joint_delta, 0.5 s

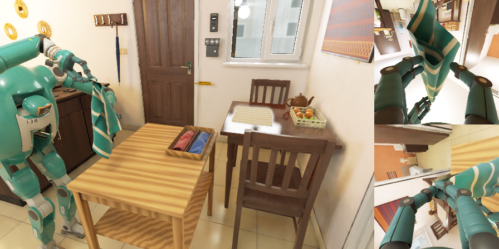R joints 110 46 -57 112 51 -102 -99, 547 -39 1218, 85 0 -53, -53 0 -85, 0, tips 0 -7 146, 12 5 148, -12 7 148. L joints 44 55 -46 114 -31 -8 -6, 534 45 989, 64 -77 1, 77 63 8, 52, tips 0 35 145, 12 -34 147, -12 -34 147. Torso joints 462. Base. Camera 1179 -703 1356, -29 88 -39, 95 31 -1

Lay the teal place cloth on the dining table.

Rt500513494i500488495m500490495 L500500500500500500500483t500491500i500509500m500510500 B500500500
